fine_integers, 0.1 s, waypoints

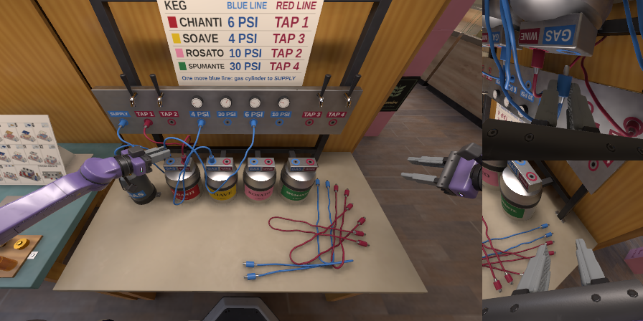R 460 -473 340, 69 32 -64, 71 -45 54, 38. L 592 282 265, 73 -61 -31, 64 77 0, 17. Base. Head 1 48. Camera 129 1 738, 67 1 -74, 1 -100 0
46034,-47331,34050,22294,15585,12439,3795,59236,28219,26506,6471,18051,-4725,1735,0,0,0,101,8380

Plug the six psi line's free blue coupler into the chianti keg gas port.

46054,-47330,34042,22307,15584,12404,3795,59133,28214,25594,6463,18048,-4734,0,26,2,-3,65,8356
